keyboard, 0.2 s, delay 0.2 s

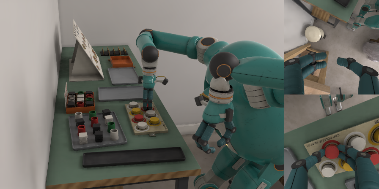R 37 618 1306, -1 100 -1, -10 -1 -100, 30, tips 0 -24 145, 12 23 146, -12 24 146. L 204 482 745, 0 100 0, 85 0 53, 22, tips 0 20 129, 12 -19 131, -12 -19 131. Base. Camera 651, 1 40 92, 100 -2 0

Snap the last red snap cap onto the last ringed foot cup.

R> r4 z16 thumb 0 -6 0 index 0 6 0 middle 0 6 0
